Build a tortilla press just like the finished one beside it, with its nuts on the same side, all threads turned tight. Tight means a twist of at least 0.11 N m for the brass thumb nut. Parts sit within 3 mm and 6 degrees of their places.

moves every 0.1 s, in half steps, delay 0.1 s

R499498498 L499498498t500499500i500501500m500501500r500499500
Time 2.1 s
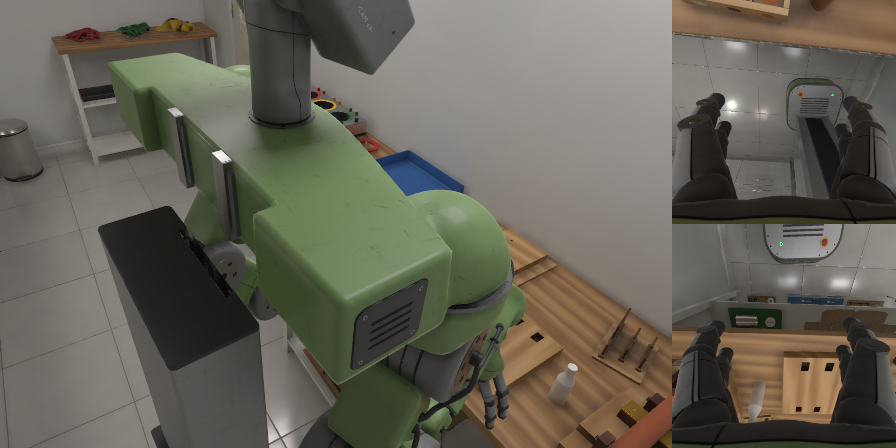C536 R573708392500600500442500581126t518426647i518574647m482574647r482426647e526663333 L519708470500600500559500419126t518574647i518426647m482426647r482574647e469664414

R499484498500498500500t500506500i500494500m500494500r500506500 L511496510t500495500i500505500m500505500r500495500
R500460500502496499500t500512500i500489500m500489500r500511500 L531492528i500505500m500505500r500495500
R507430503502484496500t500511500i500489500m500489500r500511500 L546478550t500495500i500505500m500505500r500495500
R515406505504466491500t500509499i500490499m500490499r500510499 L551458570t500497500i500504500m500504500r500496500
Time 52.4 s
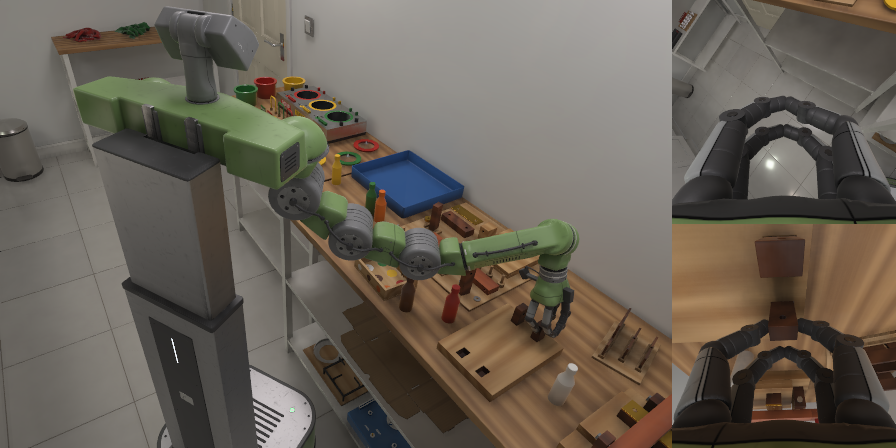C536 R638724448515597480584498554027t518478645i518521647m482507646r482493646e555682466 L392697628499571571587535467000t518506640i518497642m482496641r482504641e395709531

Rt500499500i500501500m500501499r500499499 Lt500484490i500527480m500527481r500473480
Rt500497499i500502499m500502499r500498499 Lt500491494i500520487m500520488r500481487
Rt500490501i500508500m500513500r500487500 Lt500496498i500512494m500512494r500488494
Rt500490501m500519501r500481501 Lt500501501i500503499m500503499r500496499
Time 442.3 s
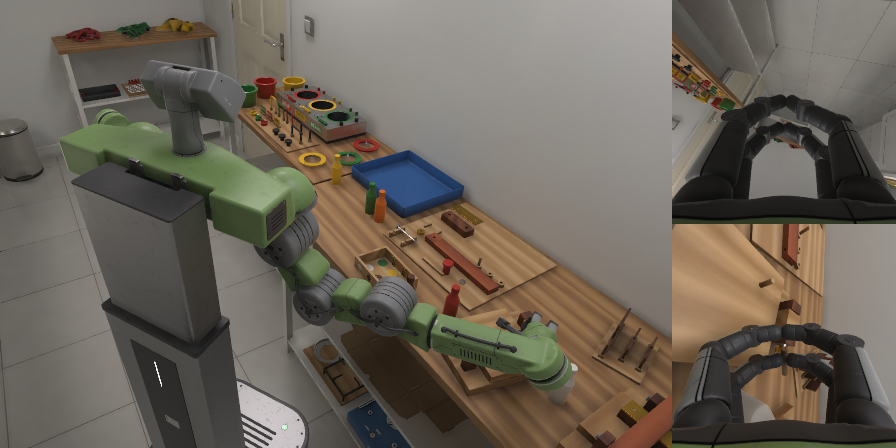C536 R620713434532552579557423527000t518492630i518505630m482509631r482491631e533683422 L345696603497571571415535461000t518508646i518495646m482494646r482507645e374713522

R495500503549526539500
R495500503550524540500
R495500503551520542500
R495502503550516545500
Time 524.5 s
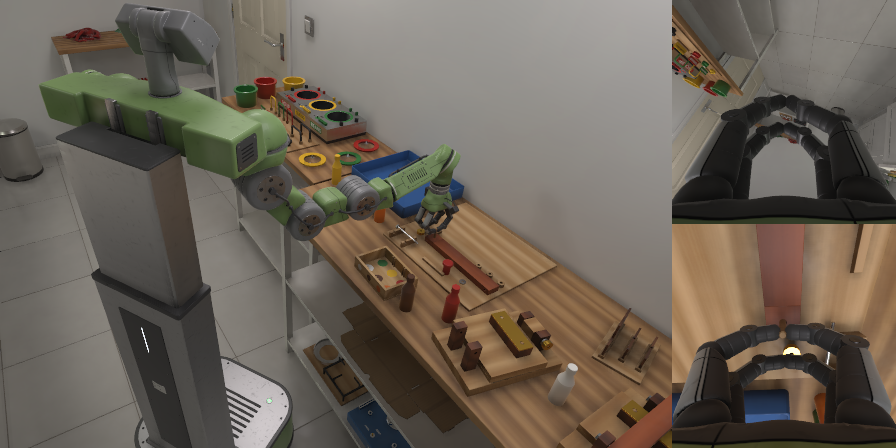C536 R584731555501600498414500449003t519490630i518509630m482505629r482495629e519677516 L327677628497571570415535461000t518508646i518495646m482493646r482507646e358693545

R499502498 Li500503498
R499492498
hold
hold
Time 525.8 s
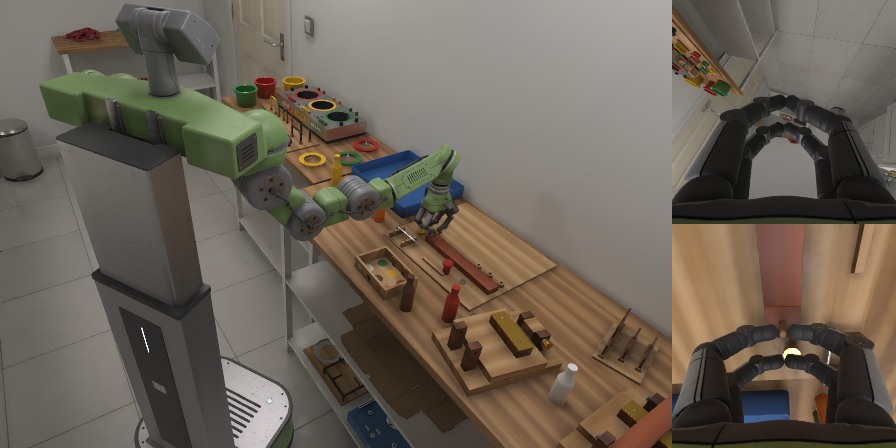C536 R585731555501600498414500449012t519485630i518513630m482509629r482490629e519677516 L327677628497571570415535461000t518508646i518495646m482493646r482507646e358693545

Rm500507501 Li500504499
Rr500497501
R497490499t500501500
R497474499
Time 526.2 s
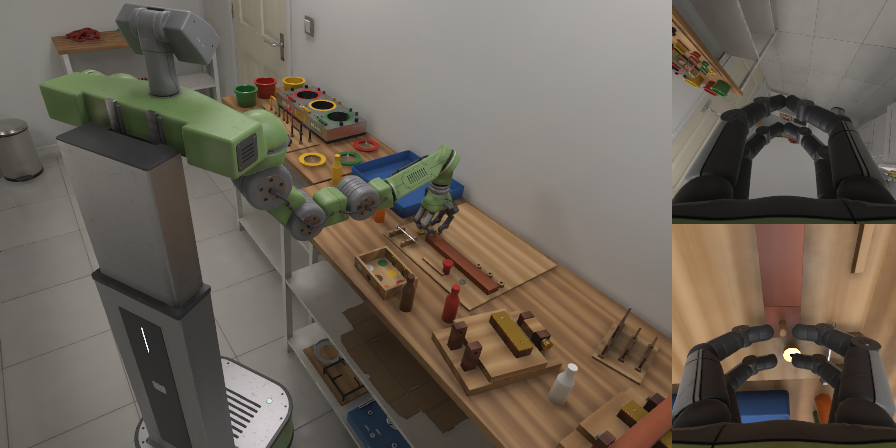C536 R584731555501600498414500449017t519483630i518516630m482516630r482484630e519677516 L327677628497571570415535461000t518508646i518495646m482493646r482507646e358693545

R497464499
R500464500
R499474498
hold
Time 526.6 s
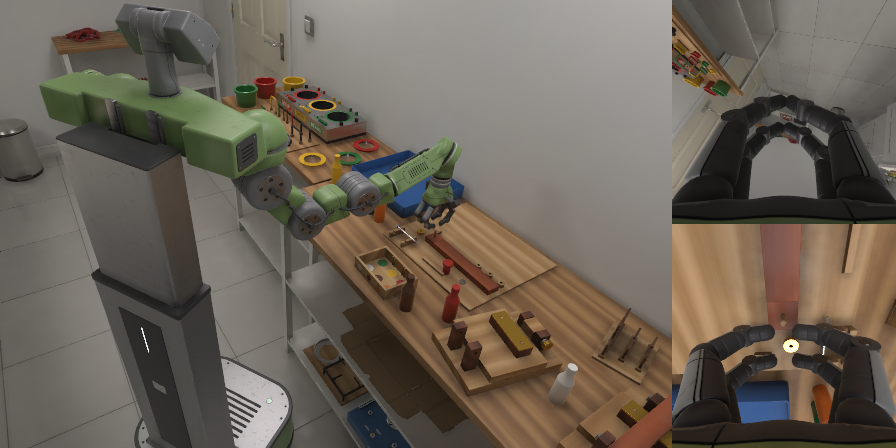C536 R585724555501600498414500449016t519484630i518516630m482516630r482484630e519673516 L327677628497571570415535461000t518508646i518495646m482493646r482507646e358693545

hold
Lm500504498
Lr500496498
hold
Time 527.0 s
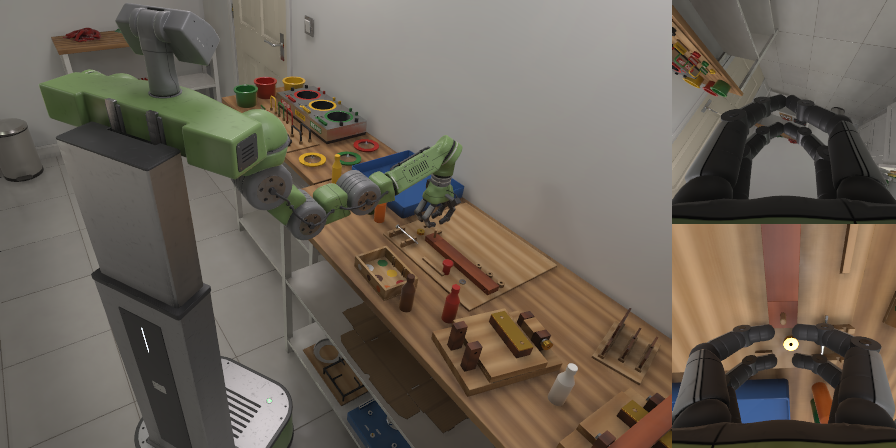C536 R585724555501600498414500449016t519484630i518516630m482516630r482484630e519673516 L327677628497571570415535461000t518508646i518495646m482494646r482507646e358693545

hold
hold
hold
R499508498
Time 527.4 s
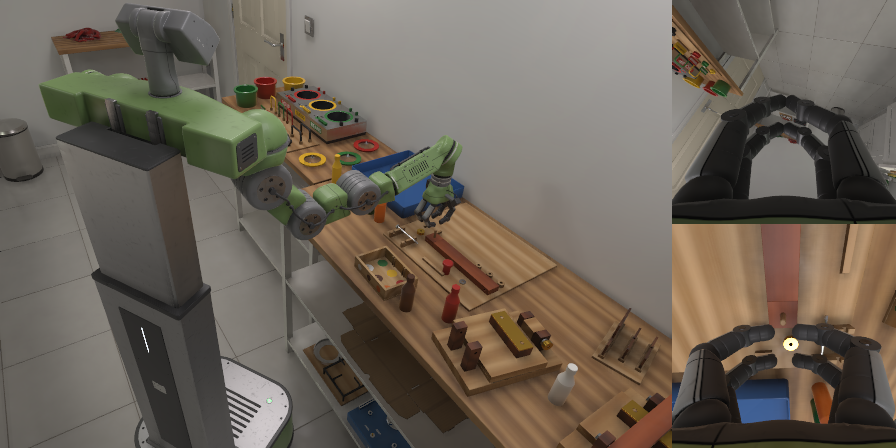C536 R584724555501600498414500449016t519484630i518516630m482516630r482484630e519673516 L327677628497571570415535461000t518508646i518495646m482494646r482506646e358693545

R501516497t500503500i500498500m500498500r500502500
Rt500505500i500495500m500495500r500505500
R499502498 Lm500503499
Rt500504500i500495500m500495500r500505500 Lr500497499
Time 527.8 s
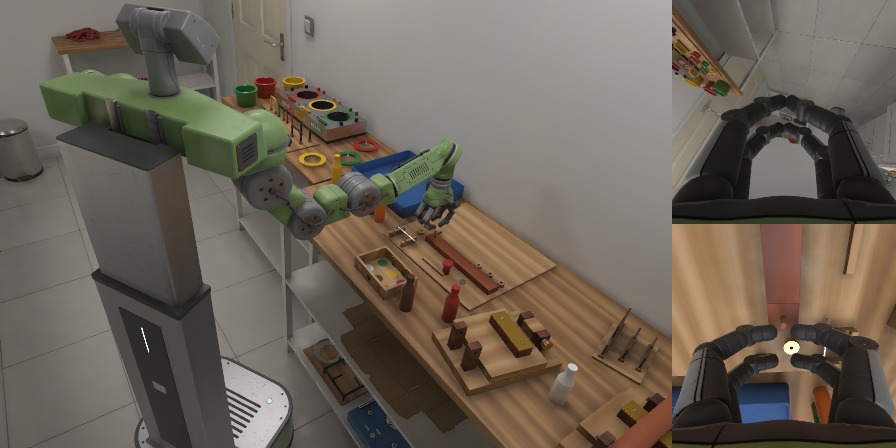C536 R585726555501600498414499449008t519488630i518512630m482512630r482488630e519674516 L327677628497571570415535461000t518508646i518495646m482494646r482506646e358693545

Rt500503500i500495500m500495500r500505500
Rt500503500i500495500m500495500r500505500
Rt500503500i500495500m500495500r500505500
Rt500504500i500495500m500495500r500504500
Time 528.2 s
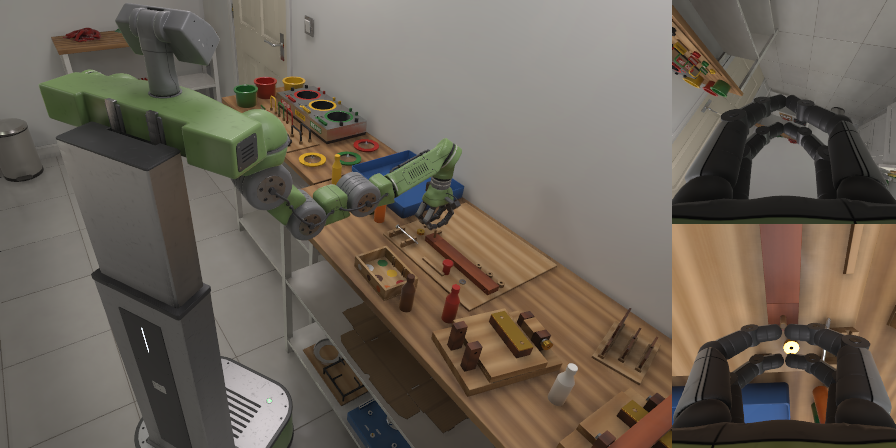C536 R585726555501600498414500449000t519492630i518507630m482507631r482493631e519674516 L327677628497571570415535461000t518508646i518495646m482493646r482507646e358693545

R499500498t500504500i500497500
R499508498t500502498i500496497m500495497r500505497
R498516497t500502498i500496497m500495497r500505497
R497522499i500495497
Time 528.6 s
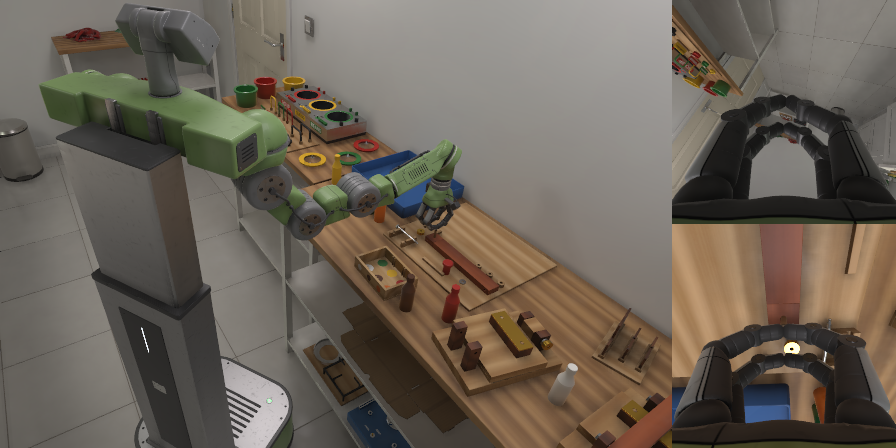C536 R585728555501600498414499449000t519493630i518506630m482506631r482494631e519675516 L327677628497571570415535461000t518508646i518495646m482493646r482507646e358693545

R498522501t500502499r500505498
R497524499t500506497i500490495m500489493r500511493
R498532497t500516490i500476483m500475480r500525480
Rt500523481i500467468m500466464r500534464
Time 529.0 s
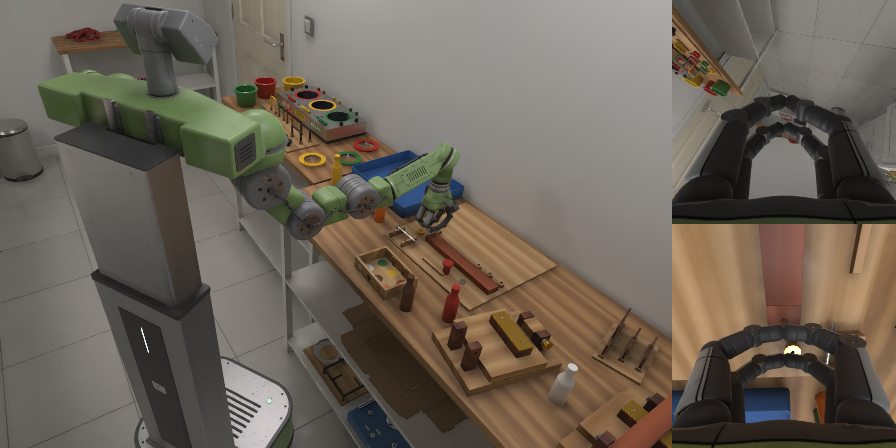C536 R585730555502600498414501449000t519494627i518505627m482506631r482494630e519676516 L326677627497571570415535461000t518508646i518495646m482493646r482507646e358693545

R497530499t500524481i500466467m500465461r500535461
Ri500465468m500466463r500535463
Ri500465468 Lr500496499
hold
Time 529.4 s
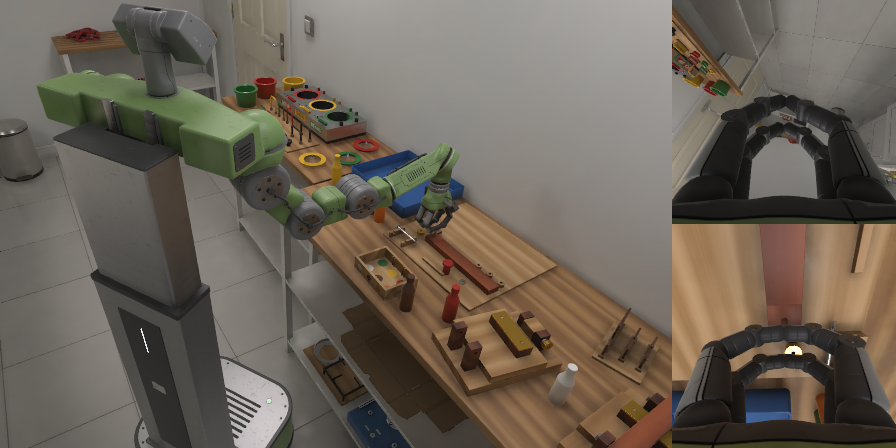C536 R585730555503600498414501449000t519495627i518505627m482505630r482495630e519677516 L326677628497571570415535461000t518508646i518495646m482493646r482506646e358693545

hold
R498516497 Lm500504498
R496504498
R499496498
R498490497i500466465
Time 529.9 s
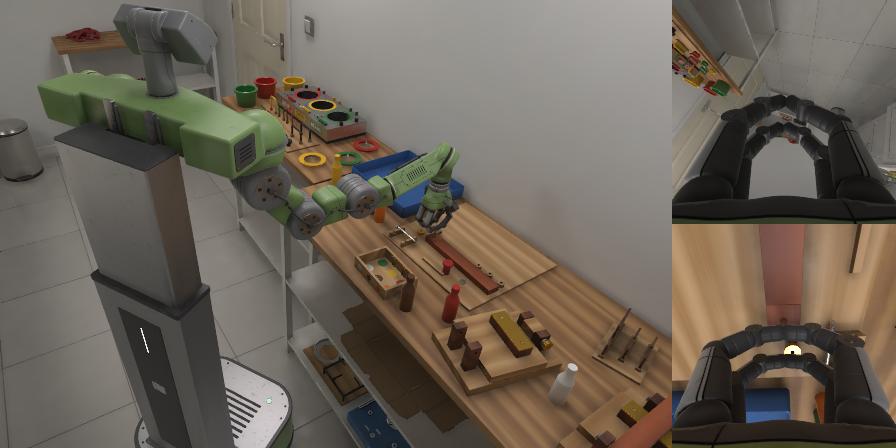C536 R585729556502600497414500449000t519495629i518505629m482505630r482495630e519676516 L327677628497571570415535461000t518508646i518495646m482493646r482506646e358693545

R498490497t499523479m500465463
R496492498t499524478i500465464
hold
Rt502524478
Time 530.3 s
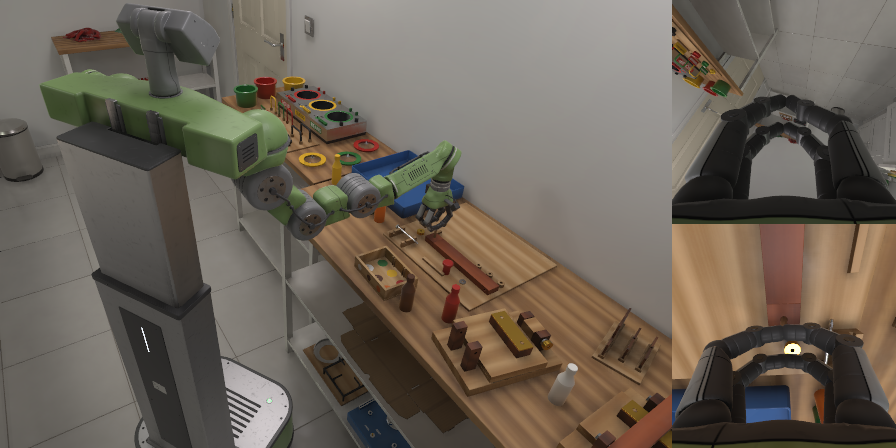C536 R585728555501600498414500449000t517495630i518504630m482505630r482495630e519675516 L327677628497571570415535461000t518508646i518495646m482493646r482506646e358693545

Ri500466463
hold
R499496498t499523479i500466463
R499478494t498514486i500477477m500476477r500524477 Lr500497498
